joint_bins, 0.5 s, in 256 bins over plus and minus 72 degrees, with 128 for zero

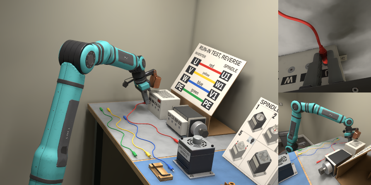R joints -37 16 92 -17 57 50, 734 445 857, 35 -4 -94, 9 100 0, 11. Camera -230 -1234 1538, 45 83 -31, 89 -45 8

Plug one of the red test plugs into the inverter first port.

129 129 126 128 128 127 1
